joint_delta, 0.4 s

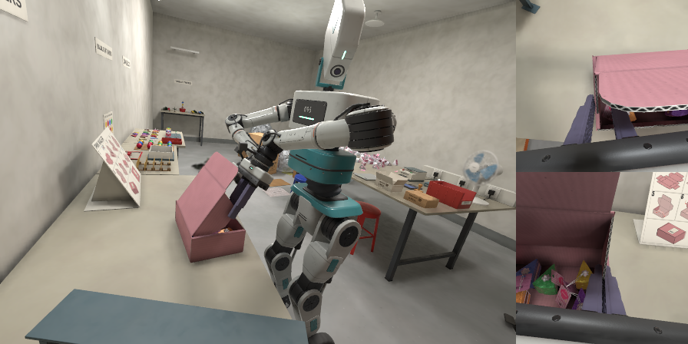R joints 69 27 -112 117 1 -86 112, 506 -77 864, 84 2 -53, 0 -100 -5, 2. L joints 91 41 -110 122 51 -73 99, 476 155 891, 47 2 -88, 14 -99 5, 26. Torso joints 386. Base. Camera 704 784 1236, -42 -86 -29, -91 40 13

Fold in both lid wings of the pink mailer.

R499496499498498495500498 L539548524563543467485500 B500500500
